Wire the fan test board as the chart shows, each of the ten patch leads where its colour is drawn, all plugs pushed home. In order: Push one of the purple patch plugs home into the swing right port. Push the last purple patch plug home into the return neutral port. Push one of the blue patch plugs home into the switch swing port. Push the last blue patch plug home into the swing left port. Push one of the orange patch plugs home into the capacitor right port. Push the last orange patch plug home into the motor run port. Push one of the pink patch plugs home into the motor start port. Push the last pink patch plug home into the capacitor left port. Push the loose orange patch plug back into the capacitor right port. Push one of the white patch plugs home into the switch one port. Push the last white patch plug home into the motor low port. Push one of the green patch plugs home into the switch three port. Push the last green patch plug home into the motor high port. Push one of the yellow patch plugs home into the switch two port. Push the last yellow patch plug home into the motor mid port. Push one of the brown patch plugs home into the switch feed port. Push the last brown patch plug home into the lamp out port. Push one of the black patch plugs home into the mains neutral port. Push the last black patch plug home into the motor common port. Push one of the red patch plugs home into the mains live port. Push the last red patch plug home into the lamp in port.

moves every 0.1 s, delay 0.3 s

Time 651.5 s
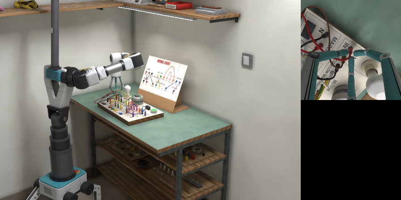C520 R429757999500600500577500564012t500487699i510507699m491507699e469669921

Rt500504500i496498500m504498500
Rt500499500i496498500
Rt500503499i496497498m504498498
Rt500508497i491494496m509495496
Rt500510497i489494495m511494495
R499501499
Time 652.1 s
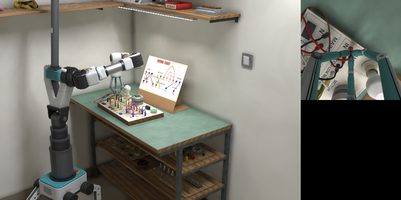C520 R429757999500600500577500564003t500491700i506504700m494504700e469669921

R499504500
R499507500
R499511500
R500514499
R500516499
